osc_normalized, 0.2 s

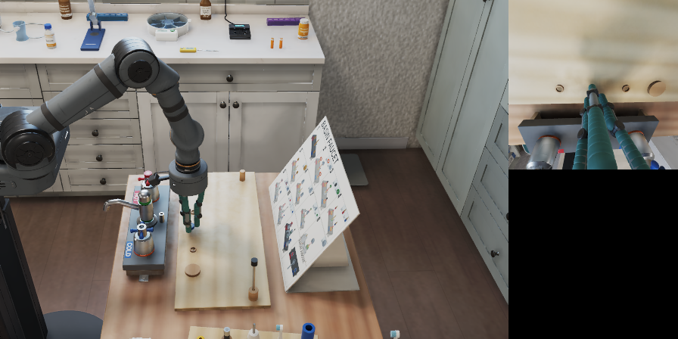R 485 -21 39, 0 0 -100, 70 -72 0, 20. Base. Camera 532 -1168 1093, 9 79 -60, 100 -8 4

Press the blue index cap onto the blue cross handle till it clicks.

[-0.009, -0.007, 0.212, 0.000, 0.000, 0.000, 0.84, 0.000, 0.000, 0.000]
